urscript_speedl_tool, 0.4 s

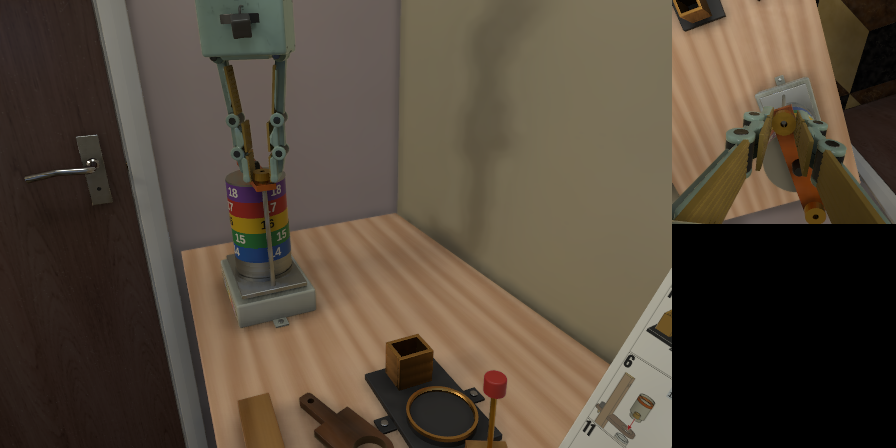R -123 198 723, 0 100 0, -100 0 9, 28. Camera 1273, -1 39 92, 100 3 0

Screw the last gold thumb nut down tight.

speedl(in_tool([0.000, 0.000, 0.000, 0.00, 0.00, -0.01]), a=5)
rq_move(192)
